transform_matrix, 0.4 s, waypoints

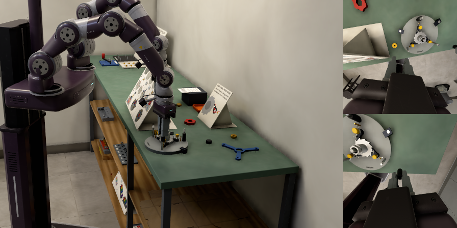R 513 -146 119, 0 1 -100, 63 -77 0, 15. L 447 82 200, 1 0 -100, 6 -100 0, 22. Base. Camera 761 -1679 756, -13 93 -34, 99 16 4
right matrix: 0.773 0.635 -0.001 0.513 0.635 -0.773 0.006 -0.146 0.003 -0.005 -1.000 0.119; gripper: 0.015
left matrix: 0.998 0.060 0.011 0.447 0.060 -0.998 -0.003 0.082 0.011 0.003 -1.000 0.200; gripper: 0.022
base: 0.000 0.000 0.000

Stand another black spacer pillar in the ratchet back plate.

right matrix: 0.773 0.635 -0.001 0.513 0.635 -0.773 0.004 -0.145 0.001 -0.004 -1.000 0.119; gripper: 0.009
left matrix: 0.998 0.060 0.011 0.448 0.060 -0.998 -0.004 0.083 0.011 0.005 -1.000 0.200
base: -0.048 0.092 -0.200
